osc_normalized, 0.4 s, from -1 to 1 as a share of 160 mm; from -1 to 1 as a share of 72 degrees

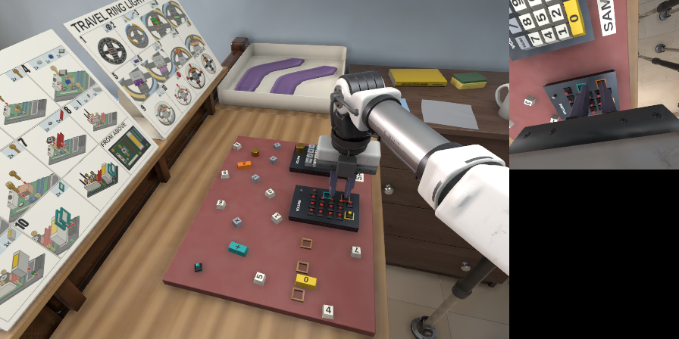R 580 4 926, 0 0 -100, -100 -3 0, 20. Camera 606 467 1387, 25 -70 -67, -96 -28 -6

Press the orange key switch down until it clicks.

[0.060, 0.062, 0.166, 0.001, -0.002, 0.020, 0.59]
